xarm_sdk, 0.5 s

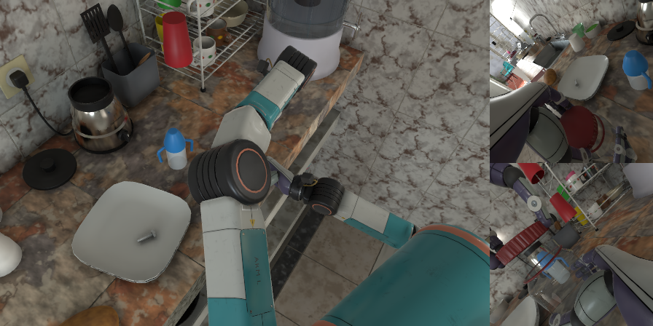R 583 100 70, 3 99 -17, 100 -3 0, 74, tips 15 5 123, 21 96 121, 4 91 123, -12 93 121, -28 89 104. L 583 92 177, 0 0 -100, 40 -91 0, 62, tips 15 -8 123, 22 -86 123, 4 -85 123, -13 -77 120, -27 -80 107. Camera 3 248 886, 60 -16 -79, -22 -97 4
right.set_servo_cartesian([583.2, 100.3, 70.4, 179.3, -80.4, 88.9])
right.set_gripper_position(672)
right.move_thumb(15.5, 4.6, 123.1)
right.move_index(21.2, 95.7, 121.2)
right.move_middle(4.1, 90.7, 123.1)
right.move_ring(-12.1, 93.4, 120.8)
right.move_little(-28.2, 89.1, 104.1)
left.set_servo_cartesian([582.9, 91.6, 177.5, 179.9, 0.2, 23.8])
left.set_gripper_position(570)
left.move_thumb(14.7, -8.2, 123.3)
left.move_index(21.9, -86.0, 122.8)
left.move_middle(4.4, -85.4, 122.9)
left.move_ring(-12.8, -77.0, 119.6)
left.move_little(-27.1, -79.6, 106.7)

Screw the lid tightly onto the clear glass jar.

right.set_servo_cartesian([583.0, 100.9, 67.0, 181.8, -80.1, 86.4])
right.set_gripper_position(536)
right.move_thumb(13.6, 52.3, 107.2)
right.move_index(21.6, 78.7, 123.1)
right.move_middle(4.2, 71.8, 121.0)
right.move_ring(-12.0, 87.4, 121.6)
right.move_little(-28.3, 84.3, 105.8)
left.set_servo_cartesian([582.8, 95.0, 168.9, 178.4, 0.7, 23.7])
left.set_gripper_position(435)
left.move_thumb(17.6, -53.2, 108.3)
left.move_index(20.2, -54.9, 118.8)
left.move_middle(4.9, -66.9, 119.4)
left.move_ring(-12.6, -74.6, 119.4)
left.move_little(-27.2, -80.3, 106.7)
